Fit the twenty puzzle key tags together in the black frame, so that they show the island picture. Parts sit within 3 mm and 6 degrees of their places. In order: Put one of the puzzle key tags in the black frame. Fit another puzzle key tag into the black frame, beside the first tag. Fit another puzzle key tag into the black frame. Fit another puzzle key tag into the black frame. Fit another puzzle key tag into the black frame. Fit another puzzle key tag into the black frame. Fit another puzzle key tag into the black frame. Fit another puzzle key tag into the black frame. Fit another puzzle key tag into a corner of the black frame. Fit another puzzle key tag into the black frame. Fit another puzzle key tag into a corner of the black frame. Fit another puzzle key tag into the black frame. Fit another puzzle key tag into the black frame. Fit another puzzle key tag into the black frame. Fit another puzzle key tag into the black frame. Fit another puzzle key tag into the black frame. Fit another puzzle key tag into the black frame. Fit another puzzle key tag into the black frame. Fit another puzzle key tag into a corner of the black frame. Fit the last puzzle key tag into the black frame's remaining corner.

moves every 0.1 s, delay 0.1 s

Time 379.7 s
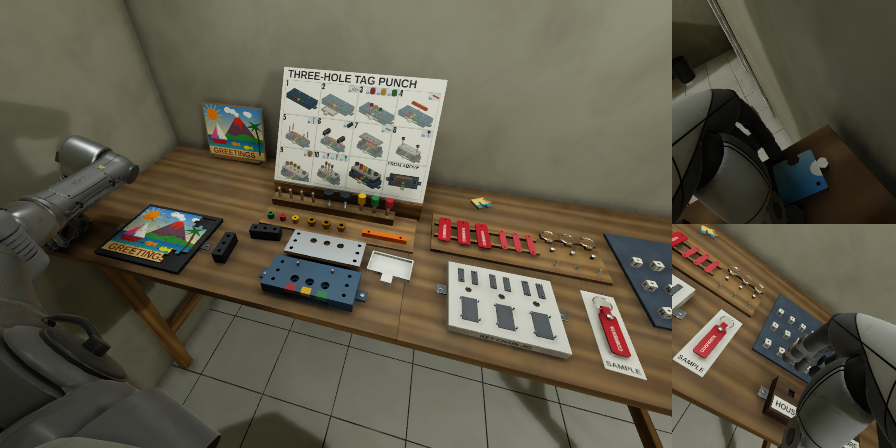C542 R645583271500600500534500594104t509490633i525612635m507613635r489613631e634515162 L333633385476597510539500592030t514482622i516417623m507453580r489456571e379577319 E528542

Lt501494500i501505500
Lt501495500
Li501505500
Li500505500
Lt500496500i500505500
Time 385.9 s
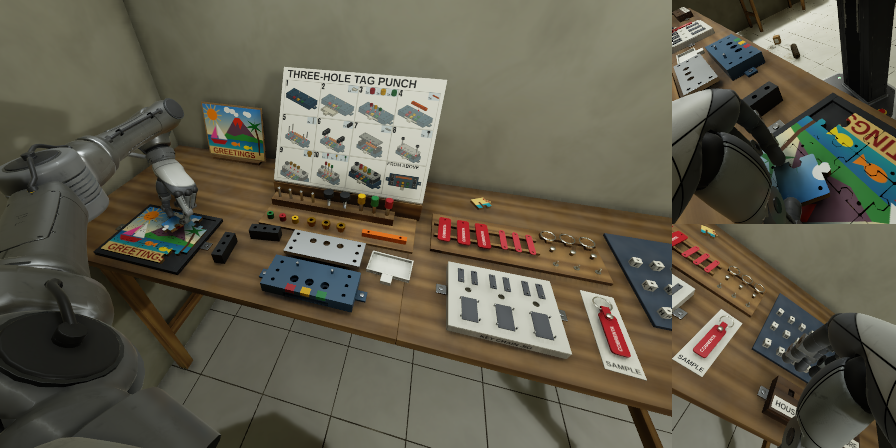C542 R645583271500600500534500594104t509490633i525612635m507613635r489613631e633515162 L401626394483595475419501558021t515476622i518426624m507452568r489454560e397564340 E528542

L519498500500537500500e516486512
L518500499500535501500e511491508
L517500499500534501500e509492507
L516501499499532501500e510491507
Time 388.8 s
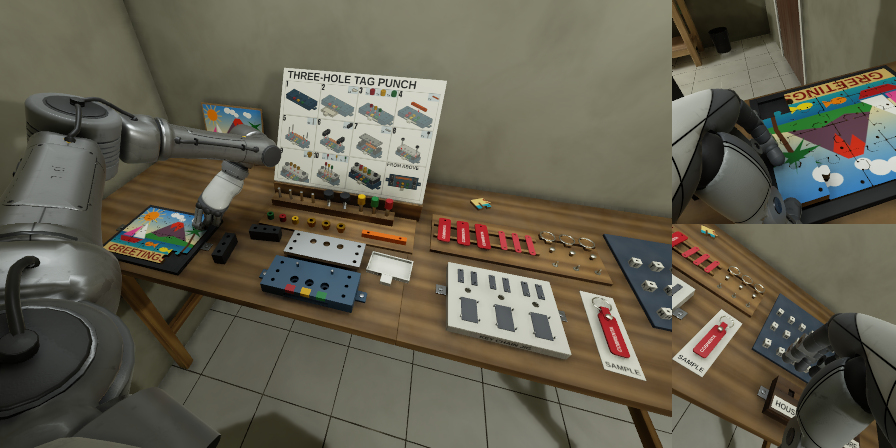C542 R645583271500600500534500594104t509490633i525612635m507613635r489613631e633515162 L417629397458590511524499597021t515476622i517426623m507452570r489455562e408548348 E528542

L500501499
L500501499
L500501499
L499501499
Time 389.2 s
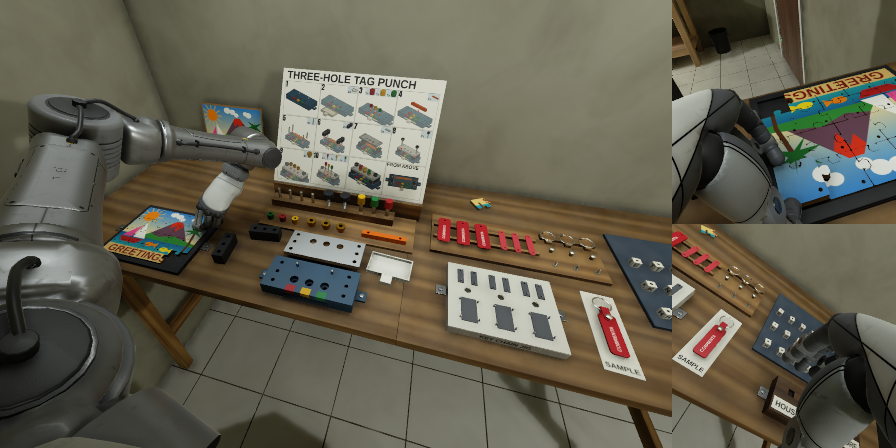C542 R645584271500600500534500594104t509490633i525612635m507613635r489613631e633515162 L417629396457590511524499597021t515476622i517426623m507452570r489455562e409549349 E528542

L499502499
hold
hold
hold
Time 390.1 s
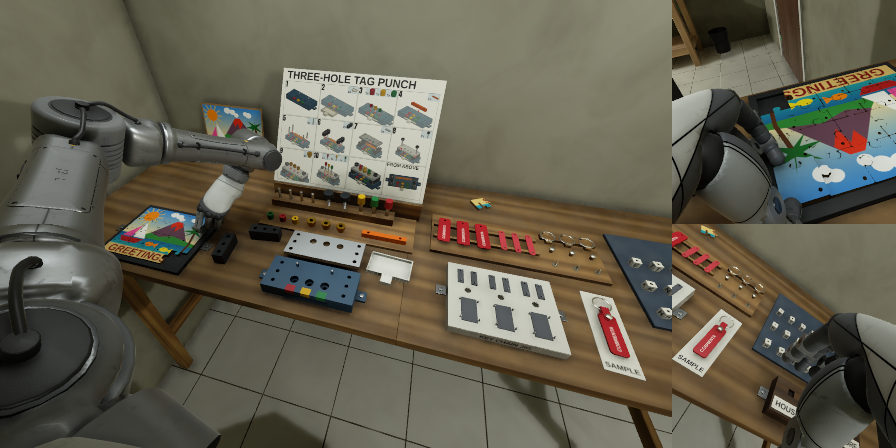C542 R645584271500600500534500594104t509490633i525612635m507613635r489613631e633515162 L417631396457590511524499597021t515476622i517426624m507452570r489455562e409549349 E528542

Lt500502500i500499500
Lt500502500i500496500m500501504r500501504
Lt500501500m500500506r500501506
Lm500501507r500501506
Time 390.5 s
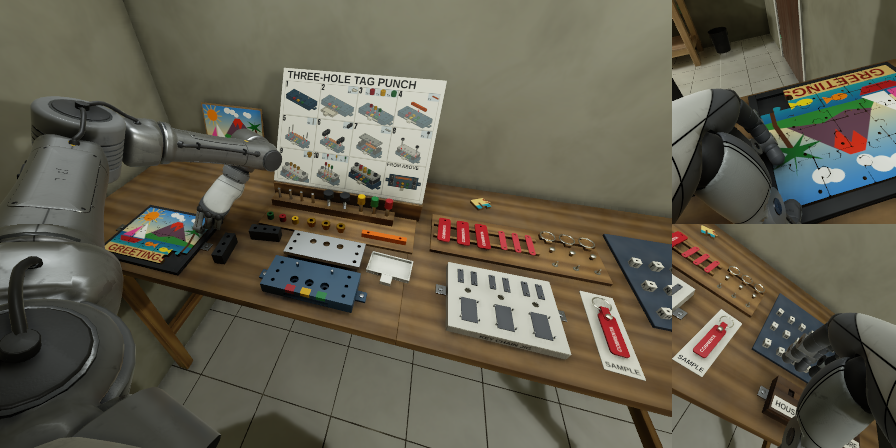C542 R645584271500600500534500594104t509490633i525612635m507613635r489613631e633515162 L417631396457590511524499597023t515477622i517425624m507452570r489455562e409549349 E528542

Lm500500506r500501505
L500496499
L500491499t500501500i499499500m500500502
L500485499t499504500i499496500r500500501e502490501
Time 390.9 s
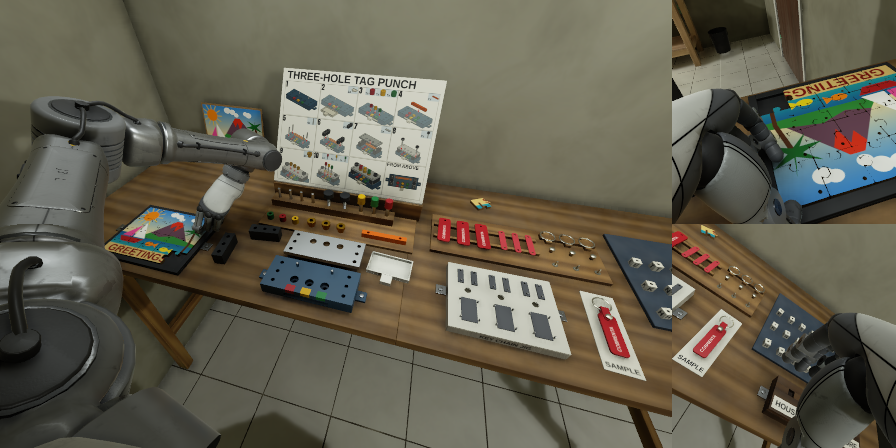C542 R645584271500600500534500594104t509490633i525612635m507613635r489613631e633515162 L417631396457590511524499597024t515478622i517421624m507453579r489456570e409549349 E528542

L499482499e503484501
L499483499e501487499
L499486499e501492500
L500493499
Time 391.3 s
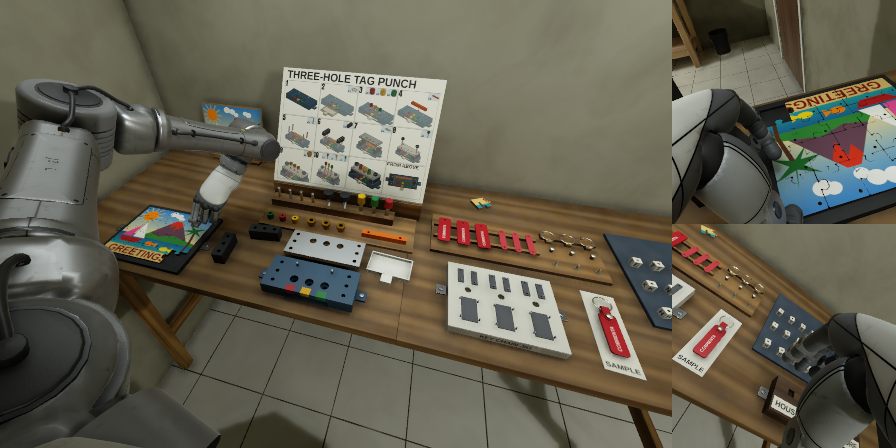C542 R645583271500600500534500594104t509490633i525612635m507613635r489613631e633515162 L417624396457590511524499597030t514481622i516418624m507453580r489457571e408543348 E528542

hold
hold
L499499499
L502498499500498500500
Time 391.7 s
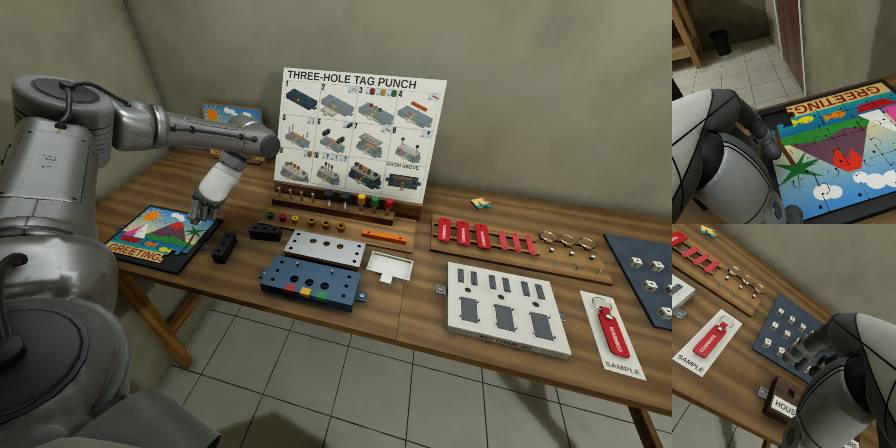C542 R645583271500600500534500594104t509490633i525612635m507613635r489613631e633515162 L417622396457590511524499597030t514481622i516417624m507453580r489457571e408543348 E528542

L516494500500489499500e517496508
L532490502500478497500e528498514
L545486504500469496500e533500514
L551485504500464495500
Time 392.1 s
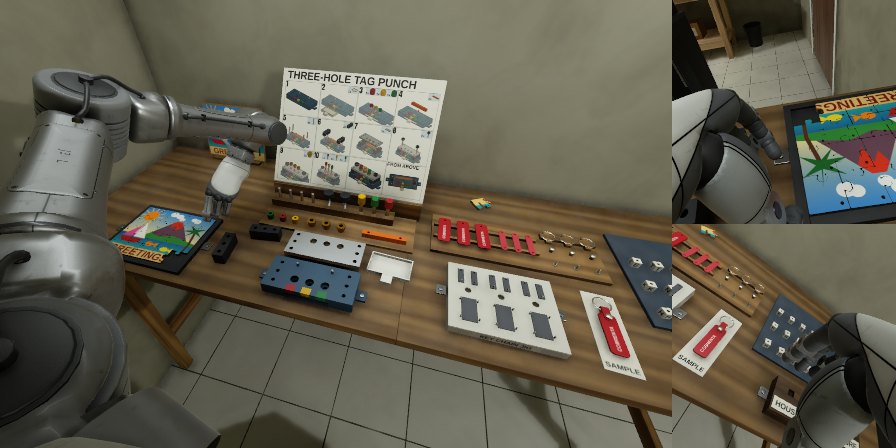C542 R645583271500600500534500594104t509490633i525612635m507613635r489613631e633515162 L426620397458591502502499600030t514481622i516417624m507453580r489457571e414541351 E528542

L553483503501462495500
L552483502502461495500
L552483502503461495500
L552483502503461495500
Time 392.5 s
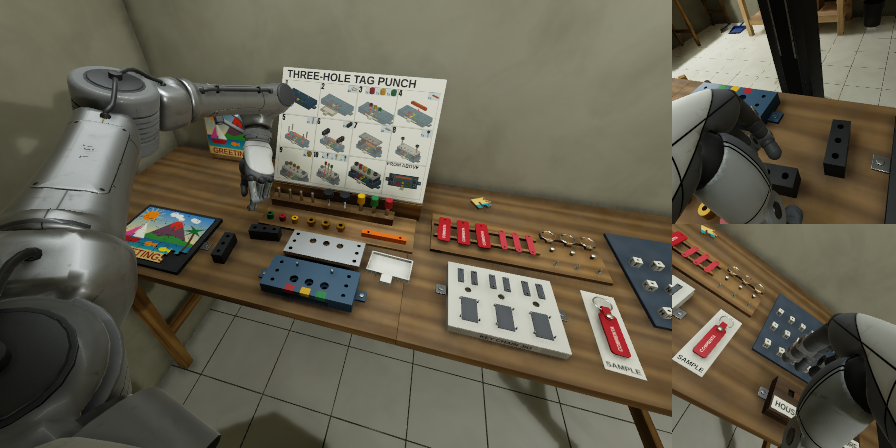C542 R645583271500600500534500594104t509490633i525612635m507613635r489613631e633515162 L449613397468593483450498586030t514481622i516417624m507453580r489457571e423541354 E528542

L552483502504461495500
L552483502504461495500
L551484501505462496500e484482491
L548484500505463496500
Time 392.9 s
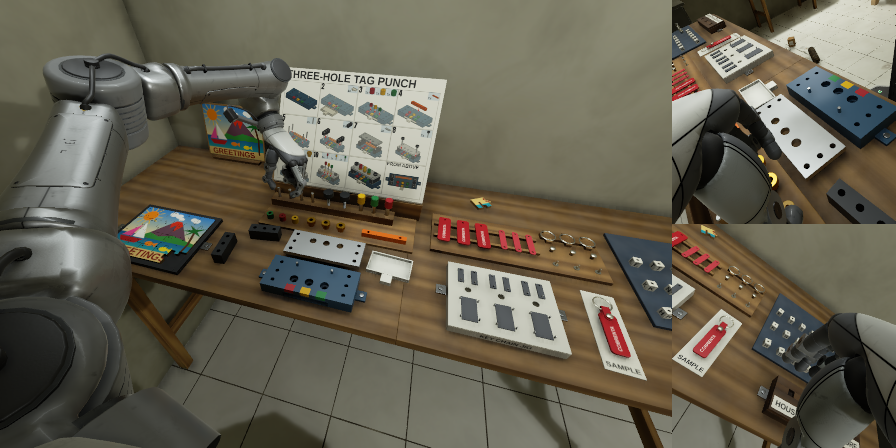C542 R645583271500600500534500594104t509490633i525612635m507613635r489613631e633515162 L469607398483595476415498553030t514481622i516417624m507453580r489457571e420538353 E528542

L540486499504470497500
L529490499503478498500
L515495500502488498500
hold
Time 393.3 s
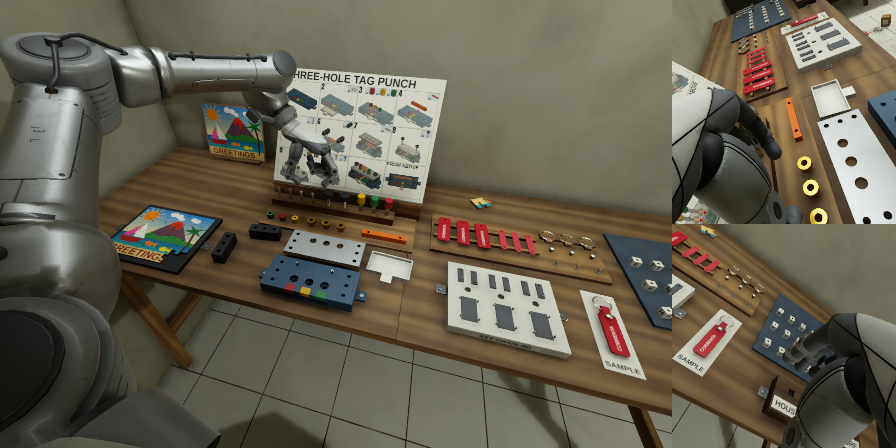C542 R645583271500600500534500594104t509490633i525612635m507613635r489613631e633515162 L488602399496597476401499511030t514481622i516417624m507453580r489457571e415531350 E528542

L499500499501499499500
hold
hold
hold
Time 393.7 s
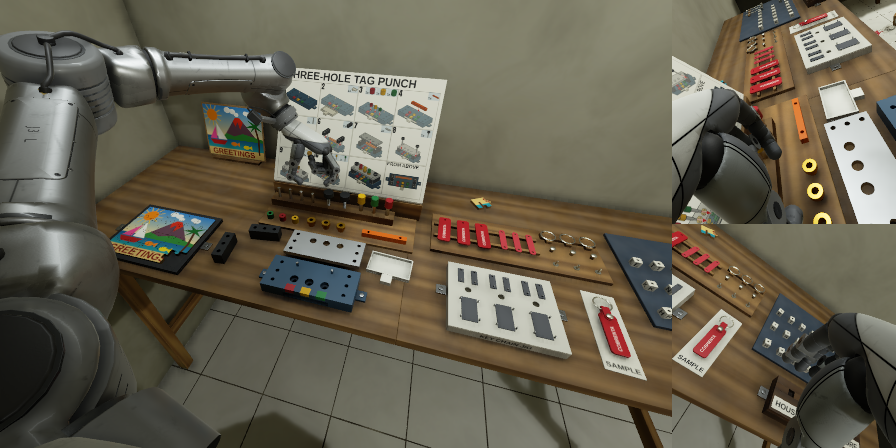C542 R645583271500600500534500594104t509490633i525612635m507613635r489613631e633515162 L488602398498597477400500509030t514481622i516417624m507453580r489457571e414530349 E528542

B502495502
B506486506
L501499499 B512475510
B516466513
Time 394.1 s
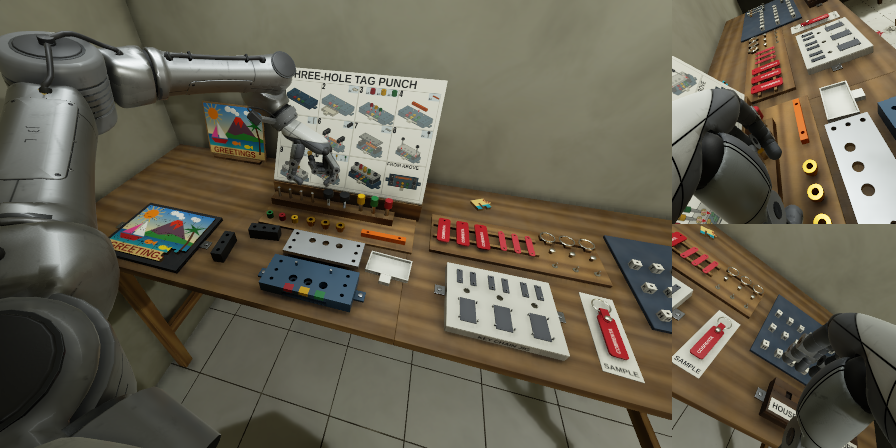C542 R645582271501600500534500594104t509490633i525612635m507613635r489613631e635515162 L488602399498597477400500509030t514481622i516417624m507453580r489457571e415530349 E528542

B520457517
B524450520
B527444522
B529441524
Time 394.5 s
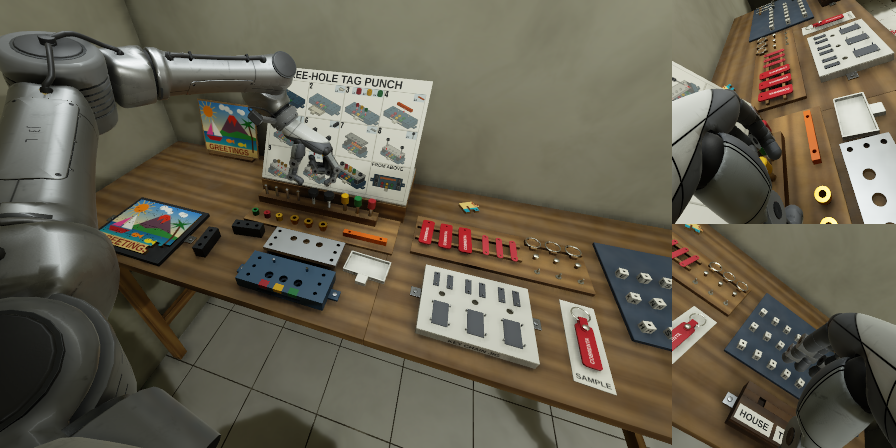C542 R645583271500600500534500594104t509490633i525612635m507613635r489613631e630515162 L488602399498597477400500509030t514481622i516417624m507453580r489457571e412530350 E528542

B530439525
B530438525
B530438525
B528441524
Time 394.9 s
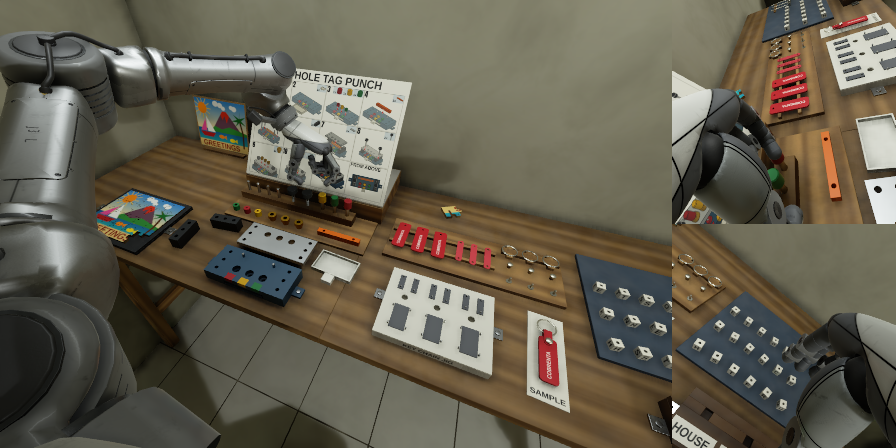C542 R645583271500600500534500594104t509490633i525612635m507613635r489613631e633515162 L488602399498597477400500509030t514481622i516417624m507453580r489457571e414530349 E528542

B526446522
B523453519
B519460516
B515469513
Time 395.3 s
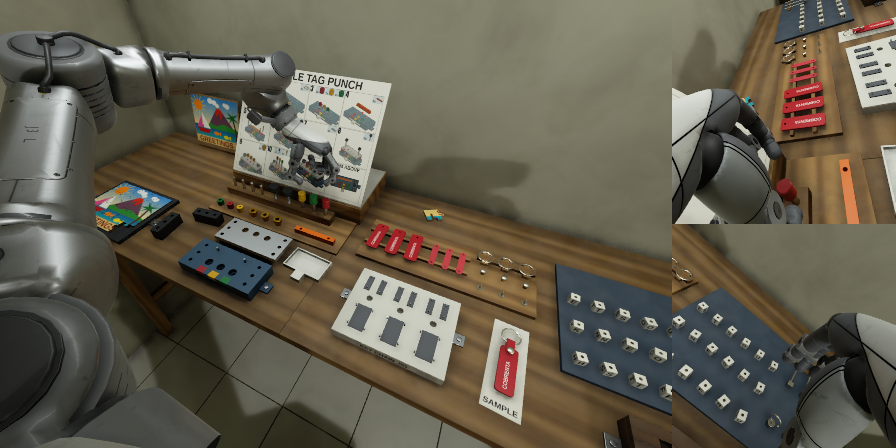C542 R645583271500600500534500594104t509490633i525612635m507613635r489613631e629515162 L488602399498597477400500509030t514481622i516417624m507453580r489457571e411530350 E528542

B510478509
B505489504
hold
hold
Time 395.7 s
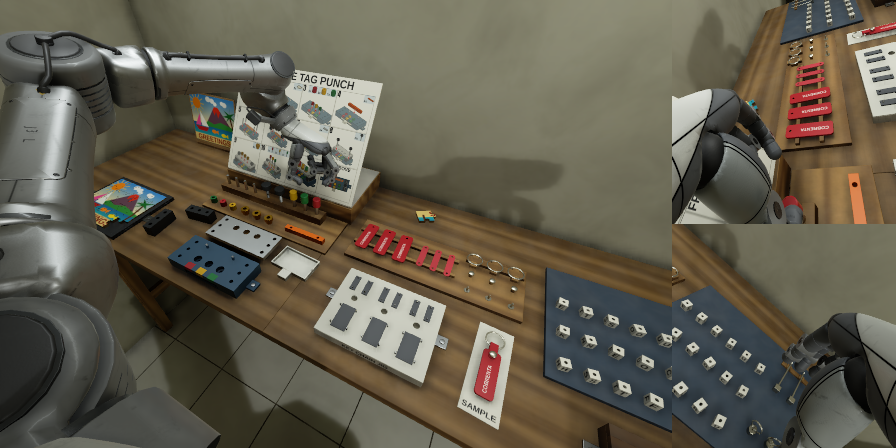C542 R644583271500600500534500594104t509490633i525612635m507613635r489613631e632515162 L487602398498597477400500509030t514481622i516417624m507453580r489457571e412530349 E528542

hold
hold
hold
hold
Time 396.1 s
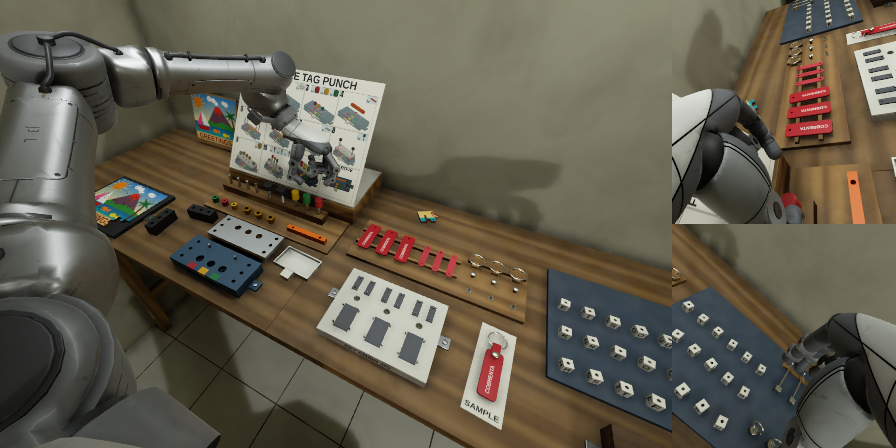C542 R645583271500600500534500594104t509490633i525612635m507613635r489613631e633515162 L488602399498597477400500509030t514481622i516417624m507453580r489457571e414530349 E528542

hold
hold
hold
hold
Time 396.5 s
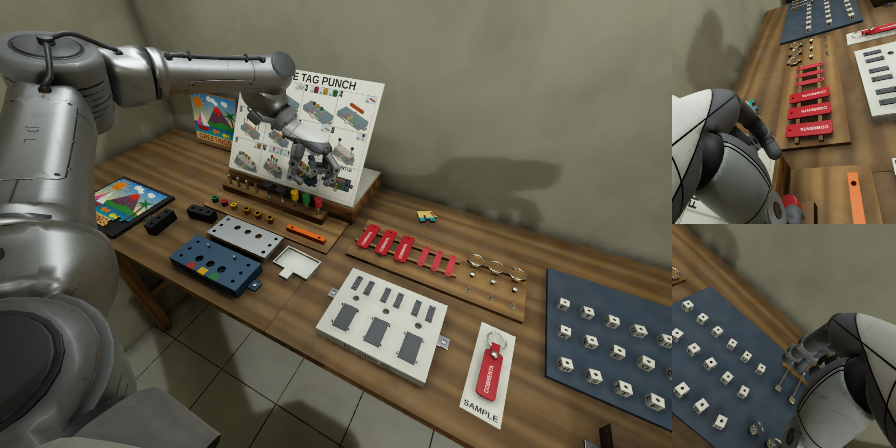C542 R645583271500600500534500594104t509490633i525612635m507613635r489613631e633515162 L488602398498597477400500509030t514481622i516417624m507453580r489457571e414530349 E528542

L515503492501493500500
L530506486502485500500
L542508480503479501500e502485497
L547509478504476501500e509479499
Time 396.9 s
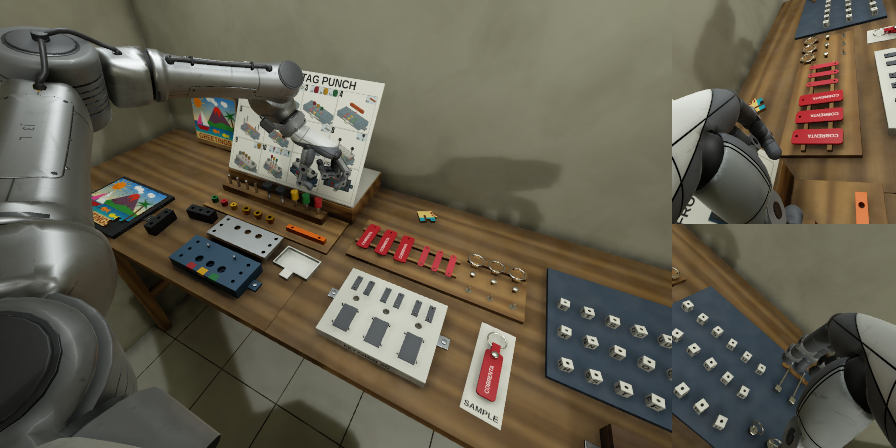C542 R645583271500600500534500594104t509490633i525612635m507613635r489613631e633515162 L496604395500598478400499495030t514481622i516417624m507453580r489457571e413529348 E528542

L546509480504476500500e517476501
L541509484504478499500e528470502
L536508488504480500500e540462502
L529505491503483500500e540466501
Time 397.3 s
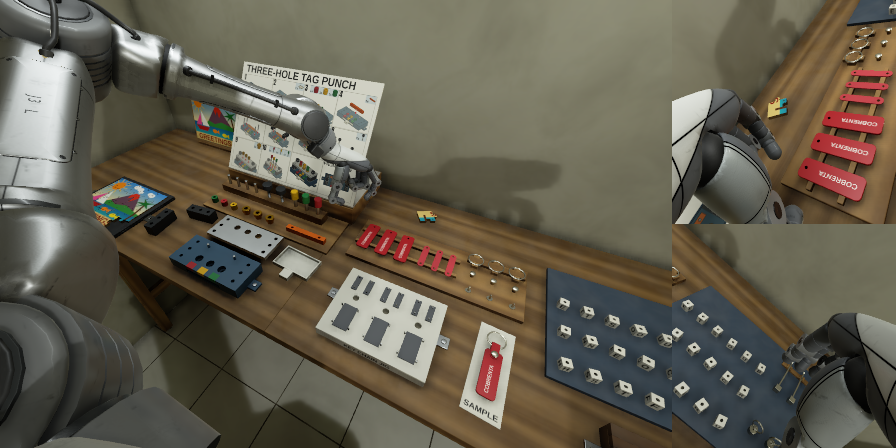C542 R645583271500600500534500594104t509490633i525612635m507613635r489613631e633515162 L514608389505599484407499463030t514481622i516417624m507453580r489457571e420519348 E528542

L523504492502486500500e526486503
L520506492501487500500e508512507
L519506495502487500500e497528510
L521507498503485500500e500534512
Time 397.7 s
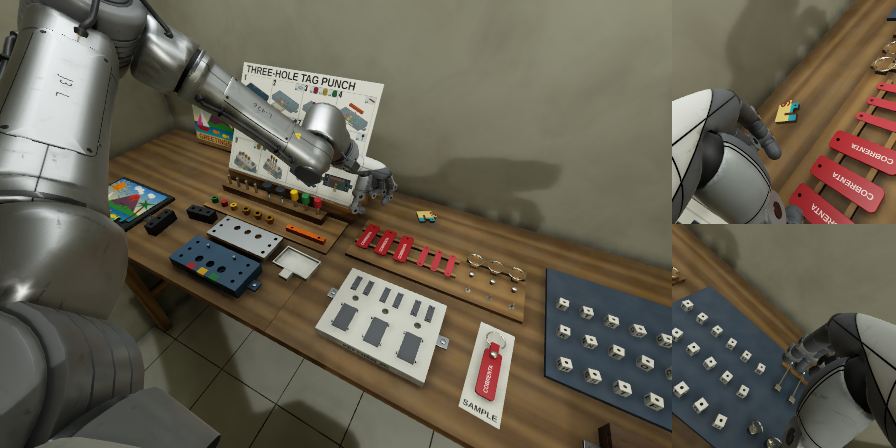C542 R645583271500600500534500594104t509490633i525612635m507613635r489613631e633515162 L525611386506599487417498444030t514481622i516417624m507453580r489457571e430512350 E528542

L531510501503477501500e519537516
L543514505503468502500e541534518
L546516511504463503500e560527516
L544516516504462504500e572520510
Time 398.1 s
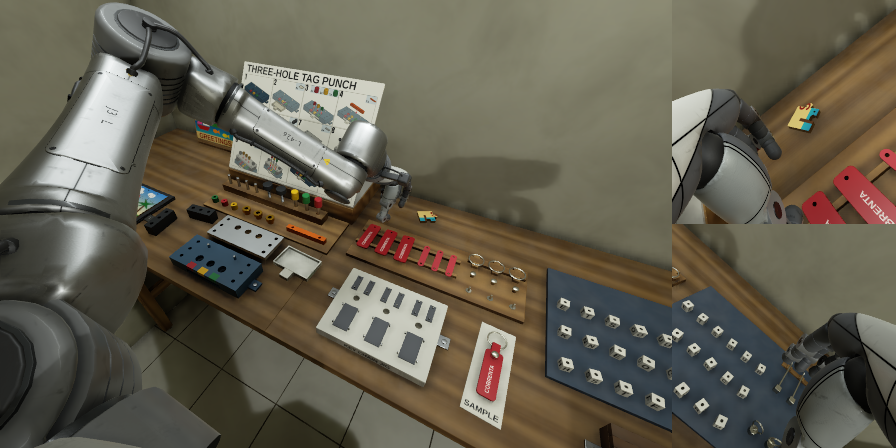C542 R645583271500600500534500594104t509490633i525612635m507613635r489613631e633515162 L537615387507599493437498422030t514481622i516417624m507453580r489457571e438525355 E528542

L538515521503462505500
L533515524502464505500
L525511521502471504500
L517509516502479503500
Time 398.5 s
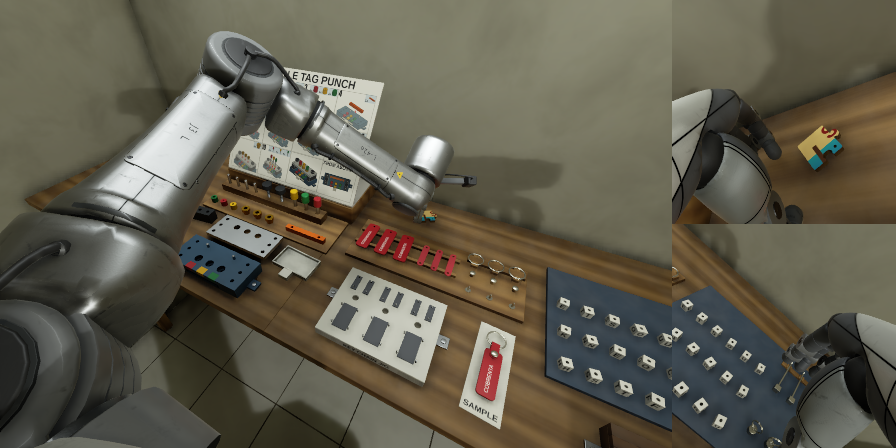C542 R645583271500600500534500594104t509490633i525612635m507613635r489613631e632515162 L554622397502600499491499400030t514481622i516417624m507453580r489457571e466533357 E528542

L507504509501488502500
L501501503
hold
hold
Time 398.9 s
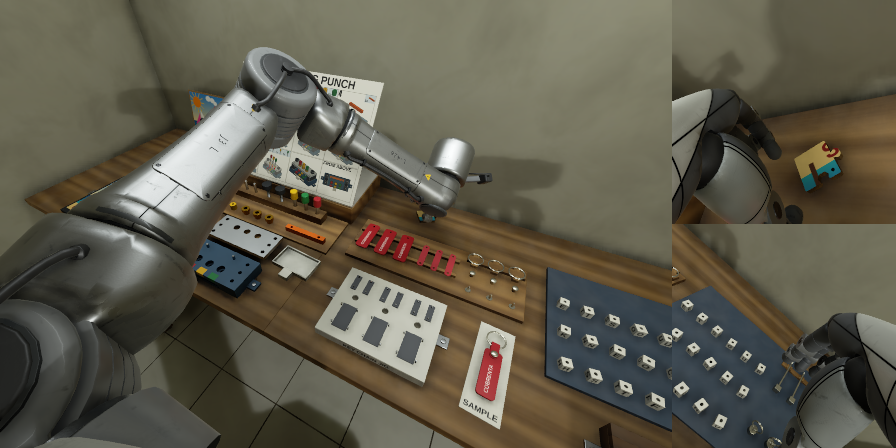C542 R644583271500600500534500594104t509490633i525612635m507613635r489613631e632514162 L558624400500600500506500400030t514481622i516417624m507453580r489457571e478537356 E528542

hold
hold
L504507508e511508498
L508516515e517515496
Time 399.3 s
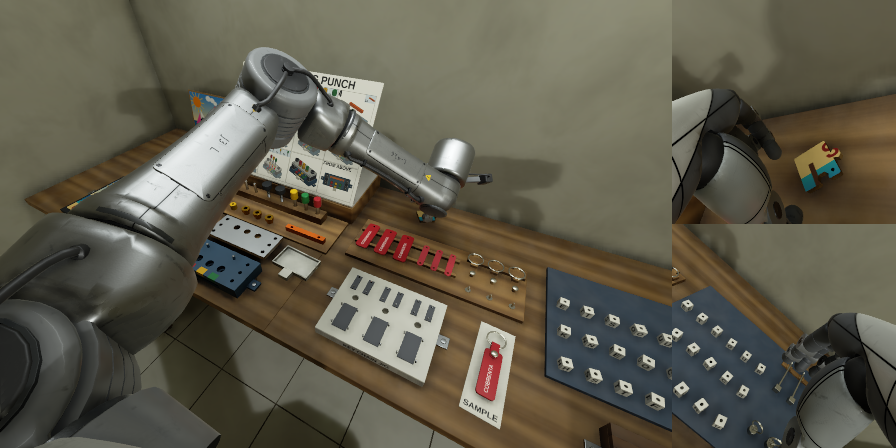C542 R645583271500600500534500594104t509490633i525612635m507613635r489613631e632515162 L558624401500600500506500400030t514481622i516417624m507453580r489457571e478537356 E528542

L507519514
L503517508
L500511503
L498506499
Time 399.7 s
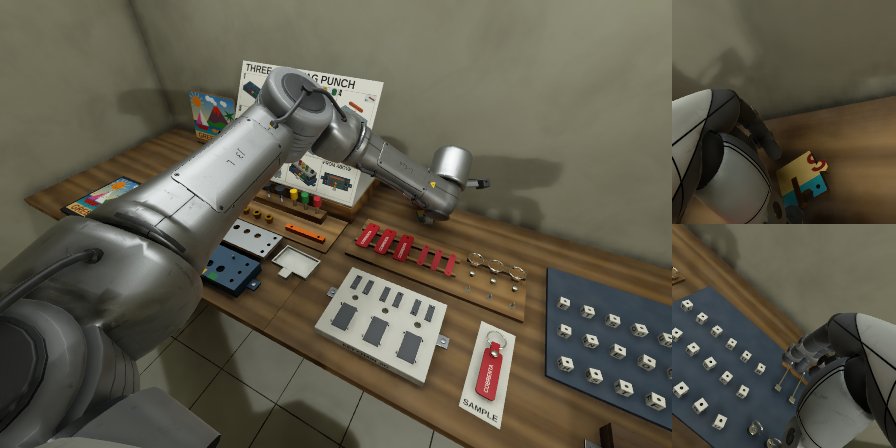C542 R645583271500600500534500594104t509490633i525612635m507613635r489613631e632514162 L561632405499600499506499400030t514481622i516417624m507453580r489457571e483543354 E528542

L498501499
hold
hold
Lt500497500i500502500
Lt501494500i501505500
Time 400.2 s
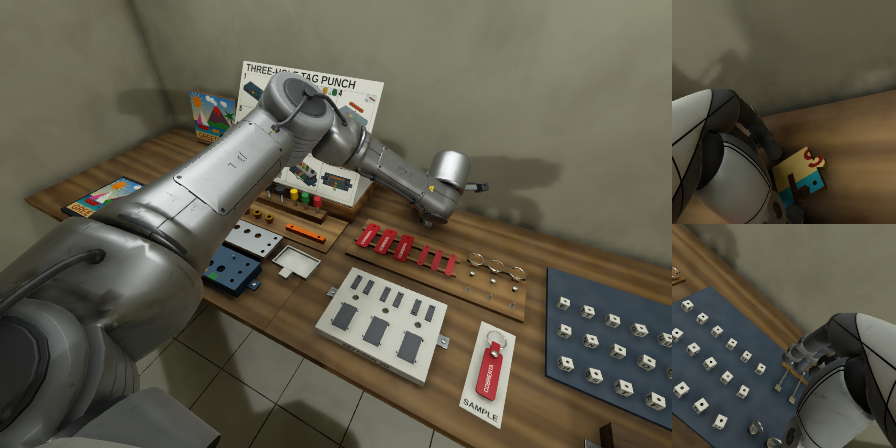C542 R645583271500600500534500594104t509490633i525612635m507613635r489613631e632514162 L561633406500600500506500400030t514481622i516417624m507453580r489457571e483544355 E528542

Lt501496500
Li500505500
Lt500498500i500505500
Lt501496500i501505500
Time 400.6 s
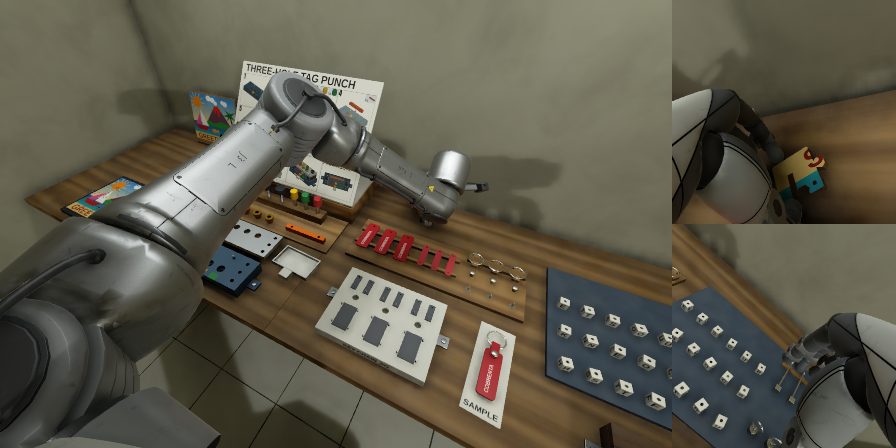C542 R645583271500600500534500594104t509490633i525612635m507613635r489613631e632514162 L561633405500600500506500400023t515477622i517422624m507453580r489457571e483544355 E528542

Lt500500499i500501500
Lt500497499i500503499r500500499
Lt500496499i500504498m500500497r500500497
L499497500t500495499i501505498
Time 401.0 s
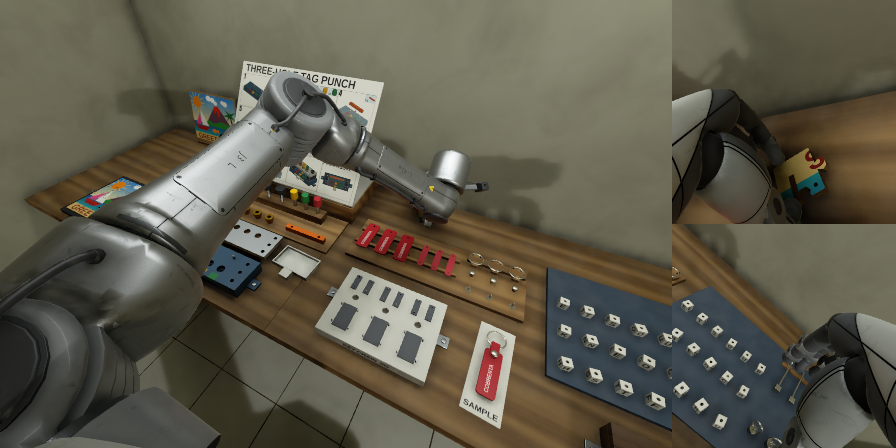C542 R645583271500600500534500594104t509490633i525612635m507613635r489613631e632514162 L561633406500600500506500400021t515476622i517425624m507453580r489457571e483544355 E528542

L499493500t500495499m500500496r500500497
L499488500t501494499m500500497r500499497
L499484499i501506499m500500497
L498484499500501500500t501493499i501507498m500500497r500499497
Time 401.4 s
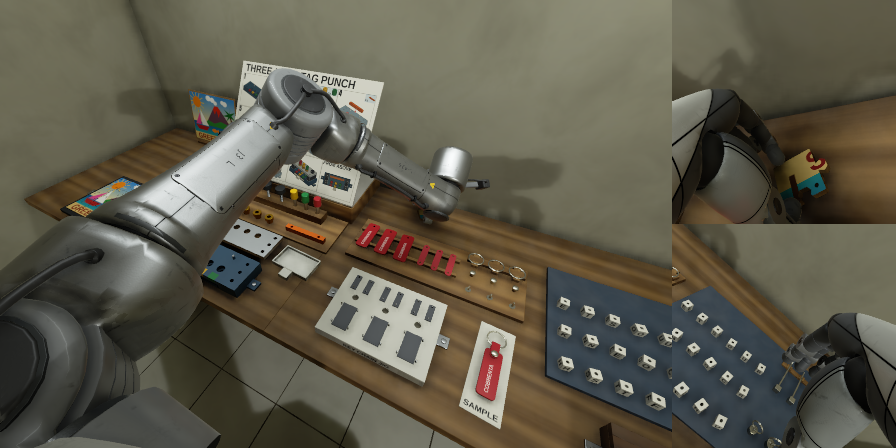C542 R645583271500600500534500594104t509490633i525612635m507613635r489613631e632514162 L561630406500600500506500400020t515476622i518426623m507453575r489456567e483543354 E528542

L498487499t501492499i501508498m500500497r500499497
Lt501491498i501509497m500500497
L499497500t501490498i501510497m500499497r500499498
Lt501489497r500499498
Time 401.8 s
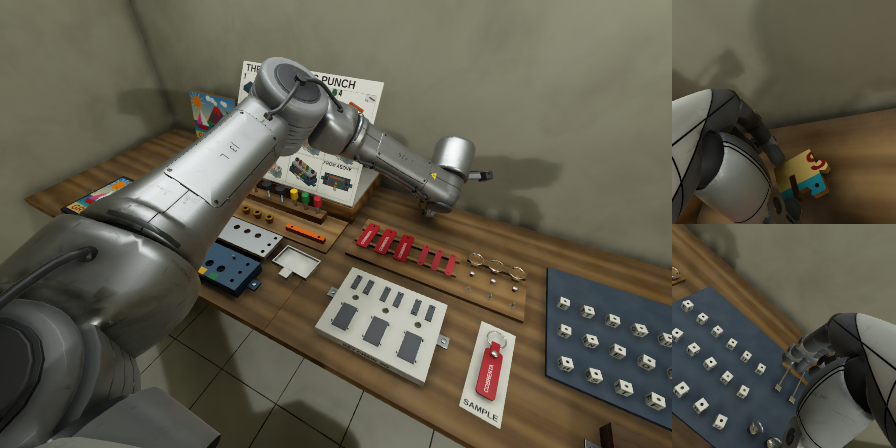C542 R645583271500600500534500594104t509490633i525612635m507613635r489613631e632514162 L561625406500600500505500400020t515475622i518426624m507453572r489455563e482540355 E528542

hold
Lt501489497i502511496m500499498r500499498
hold
Lt501489498
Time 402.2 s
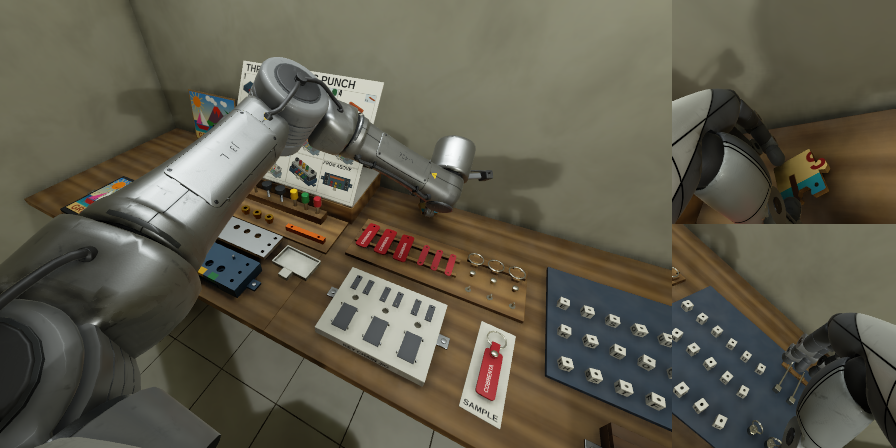C542 R645583271500600500534500594104t509490633i525612635m507613635r489613631e632514162 L561625406500600500505500400021t515475622i517425624m507452569r489454561e482540355 E528542

L498498500
hold
hold
hold
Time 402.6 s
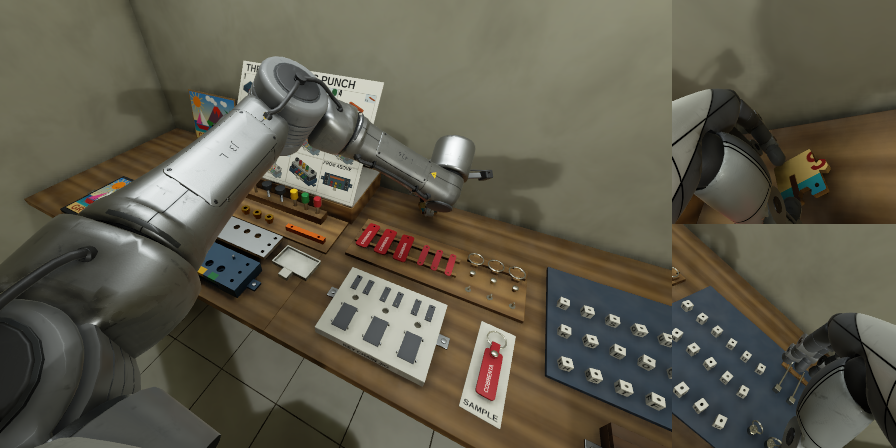C542 R645583271500600500534500594104t509490633i525612635m507613635r489613631e632514162 L561625406500600500505500400021t515475623i518426624m507451568r489453560e482540355 E528542

L492488490
L485478480e484477502
L475479468e476474503
L468490458e472480503
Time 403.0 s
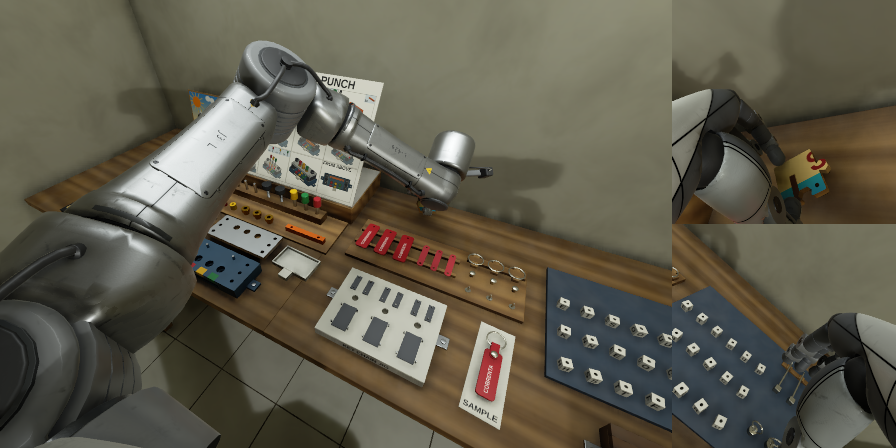C542 R644583271500600500534500594104t509490633i525612635m507613635r489613631e632514162 L558621402500600500505500400021t515475623i518426624m507451568r489453560e477535355 E528542

L464498453
L464499453
L463500454499499501500e474490501
L461500455e473492501
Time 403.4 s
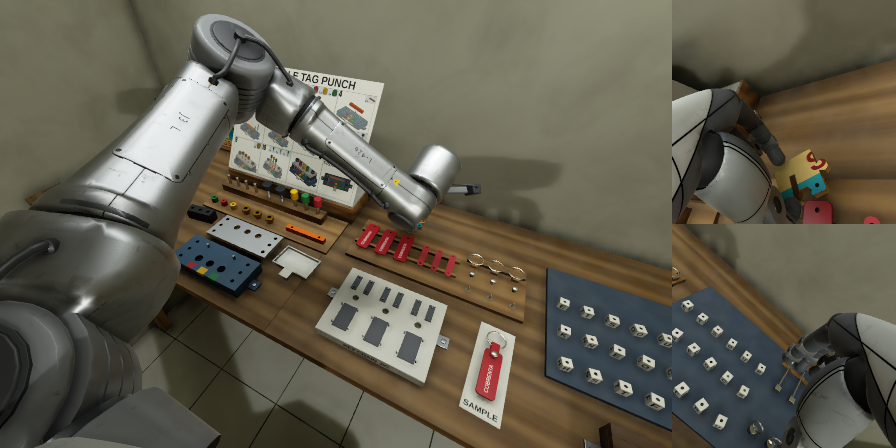C542 R645583271500600500534500594104t509490633i525612635m507613635r489613631e632515162 L543619382501600501505501400021t515475623i518426624m507451568r489453560e464528357 E528542

L456500459499498501500e471494500
L451500465499496500500e468496499
L447501473499494500500e464496498
L444500480499493501500
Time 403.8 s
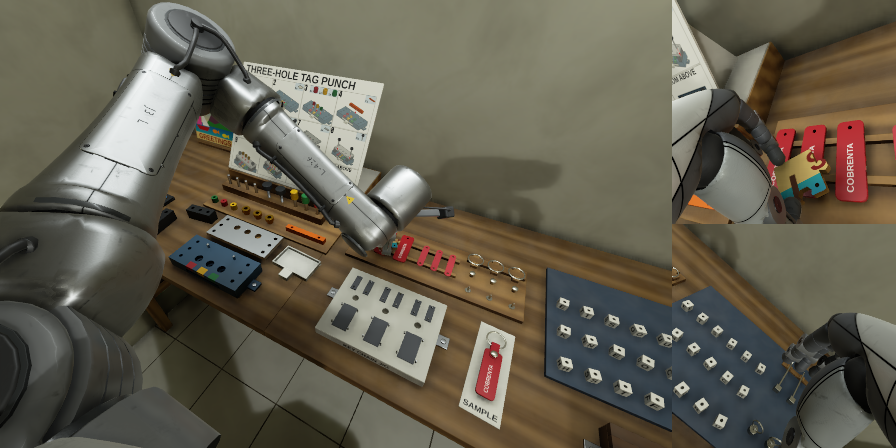C542 R645583271500600500534500594104t509490633i525612635m507613635r489613631e633515162 L525619367501600501509501400021t515475623i518426624m507451568r489453560e452526357 E528542

L442501488499492501500
L441500495499491501500
L440501501499490501500e449498488
L441500506500490500500e450497484
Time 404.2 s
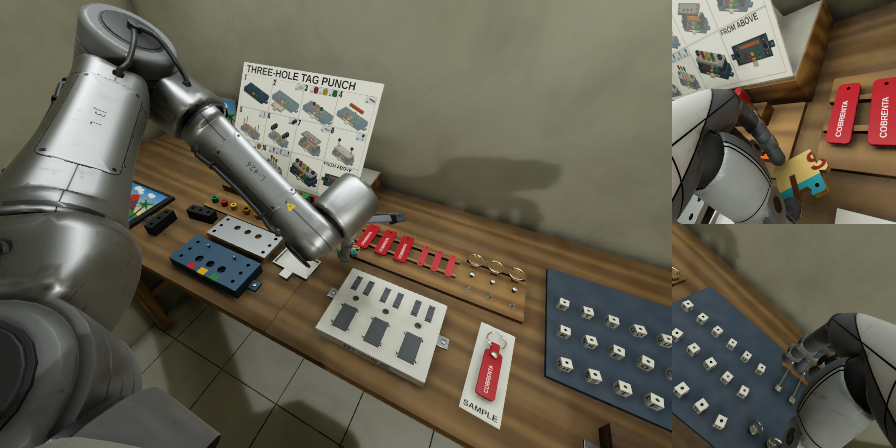C542 R645583271500600500534500594104t509490633i525612635m507613635r489613631e633515162 L501619363501600500521500402021t515475623i518426624m507451568r489453560e433526355 E528542

L442500509500489500500e451497481
L442500512500489500500e452499478
L443500514500489501500e455499476
L443500514500489501500e455499473
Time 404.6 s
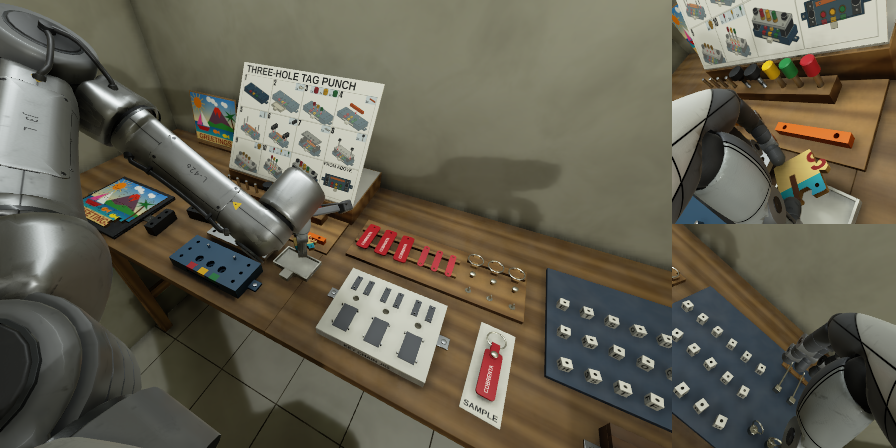C542 R645583271500600500534500594104t509490633i525612635m507613635r489613631e633515162 L481619367501600500534500406021t515475623i518426624m507451568r489453560e411525347 E528542

L443499514500489500500e460500471
L443499514500489500500
L443499514501489500500
L444500513501489500500
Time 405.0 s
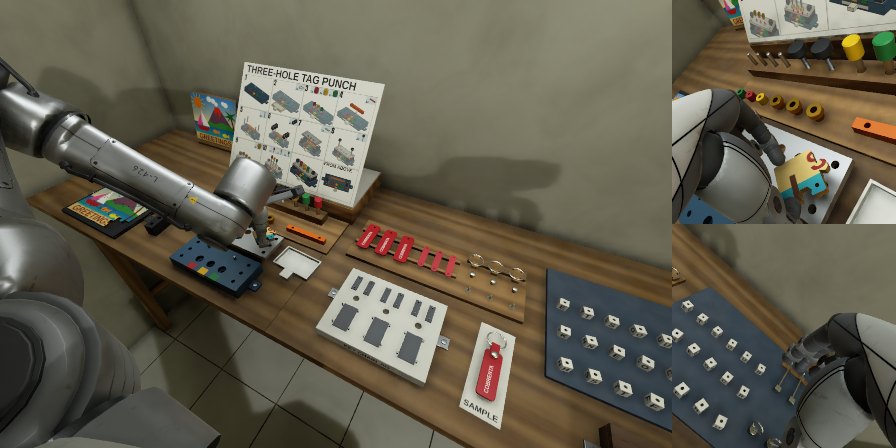C542 R645583271500600500534500594104t509490633i525612635m507613635r489613631e633515162 L454619374501600500550500413021t515475623i518426624m507451568r489453560e393524334 E528542

L444499513500489500500
L444499514500489500500
L444499514501489501500
L444499514501489501500
